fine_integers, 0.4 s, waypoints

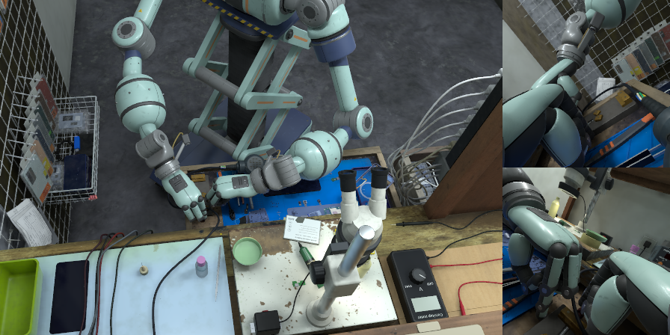R 584 270 30, -2 42 -91, 37 84 39, 0, tips 21 44 80, 17 48 125, 6 44 74, -10 40 66. L 526 262 16, 30 -29 -91, -65 63 -42, 0, tips 21 -44 80, 17 -47 124, 6 -44 74, -10 -40 66. Camera 1011 662 1103, -48 -29 -83, -59 80 6
58401,26981,2977,-5591,-29195,-6429,0,2115,4385,8029,1715,4799,12457,606,4381,7415,-1032,4000,6587,52591,26199,1628,-11410,26854,-5911,0,2076,-4380,8030,1729,-4721,12433,590,-4355,7420,-991,-4033,6590

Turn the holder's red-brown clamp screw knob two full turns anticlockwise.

59646,25763,2209,-5579,-29159,-6445,0,2093,4400,8070,1689,4850,12507,605,4380,7406,-1030,3990,6642,53022,25789,1561,-11434,26797,-5981,0,2114,-4424,8076,1235,-7781,12820,586,-4326,7497,-993,-4033,6581
